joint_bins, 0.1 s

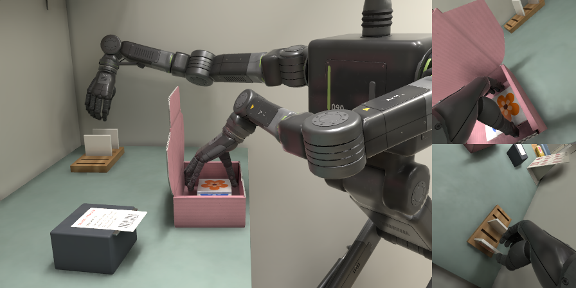R joints 79 72 -43 38 84 -93 -93, 426 -712 941, 2 -33 -95, 61 75 -25, 22, tips 15 28 125, 21 65 126, 4 65 126, -13 66 121, -27 68 109. L joints 79 -11 -92 97 41 -82 73, 335 -226 830, -3 2 -100, -80 60 4, 94, tips 15 8 124, 21 -101 125, 4 -102 126, -12 -102 121, -28 -100 105. Torso joints 234. Base. Camera 870 524 1200, -57 -78 -28, -81 59 -1

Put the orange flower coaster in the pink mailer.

128 128 128 128 128 128 128 58 128 128 128 128 128 128 128 128 128 128 128 128 128 128 128 128 128 128 128 128 128 128 239 128 128 128 128 132 128 128 133 128 128 133 128 128 129 129 128 128 128 128
